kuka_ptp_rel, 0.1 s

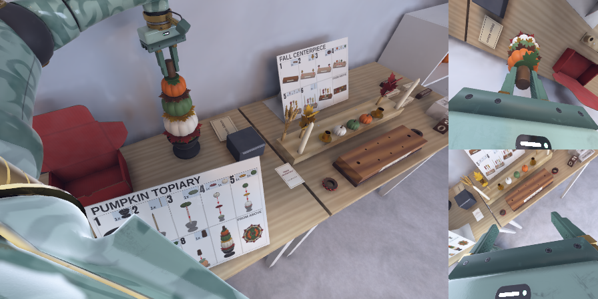R joints 90 61 -76 84 -104 72 -34, 599 -346 1209, 53 36 -76, 57 -82 0, 110. L joints 97 62 -90 68 129 -114 117, 505 496 1147, 1 -1 -100, -96 29 -2, 28. Torso joints 441. Base. Head 33 50. Camera 101 42 1474, 54 35 -77, 54 -84 0

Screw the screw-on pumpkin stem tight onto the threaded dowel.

R: PTP_REL {A1 0.00, A2 -0.05, A3 -0.01, A4 -0.06, A5 -0.01, A6 0.00, A7 -0.01}
R: GRIP(109.6)
L: PTP_REL {A1 -1.16, A2 -0.38, A3 1.85, A4 -0.24, A5 -0.36, A6 -1.31, A7 -11.50}
L: GRIP(16.5)
